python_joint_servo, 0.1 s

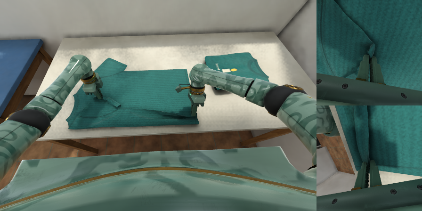R joints 54 30 -79 75 119 -115 -9, 368 -200 828, -50 0 -86, 86 1 -50, 6. L joints 43 26 -37 62 81 -114 -37, 498 305 830, -13 -1 -99, 99 -1 -13, 5. Torso joints 408. Base. Camera 108 -3 1426, 46 -2 -89, -5 -100 0
right.servo_j([0.950, 0.532, -1.382, 1.303, 2.070, -2.001, -0.164])
right.gripper.move(0.006)
left.servo_j([0.749, 0.458, -0.645, 1.076, 1.410, -1.985, -0.654])
left.gripper.move(0.005)
torso.move(0.408)
base.move(0.000, 0.000, 0.000)

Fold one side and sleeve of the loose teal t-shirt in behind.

right.servo_j([0.950, 0.530, -1.382, 1.298, 2.070, -2.001, -0.166])
right.gripper.move(0.012)
left.servo_j([0.751, 0.455, -0.646, 1.070, 1.407, -1.983, -0.658])
left.gripper.move(0.012)
